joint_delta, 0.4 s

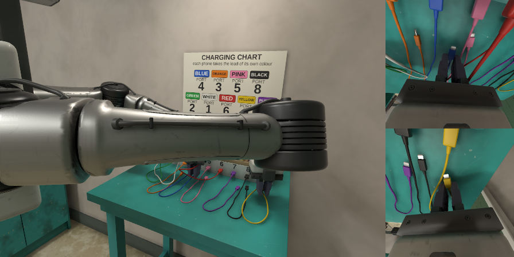R joints 90 42 -108 73 96 -70 -7, 632 -325 32, 4 3 -100, 61 -80 0, 11. L joints 90 -2 -107 68 93 -74 86, 558 -92 36, 5 2 -100, 26 -97 -1, 11. Torso joints 249. Base. Camera 16 -554 383, 73 64 -24, 66 -75 3

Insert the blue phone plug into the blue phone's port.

R549483495561503471677489 L573550532561543452504489
